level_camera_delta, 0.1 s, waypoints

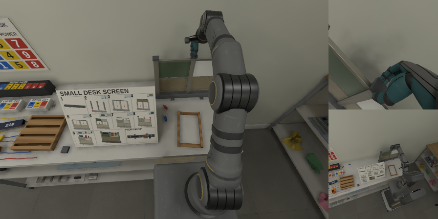R 148 397 634, 3 100 0, -8 0 100, 26, tips 12 20 104, 17 58 105, 4 58 105. Base. Camera 694, 0 81 59, 100 0 0

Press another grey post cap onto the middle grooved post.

R500509497501502499485t503516496i500491498m499494499 B499500500
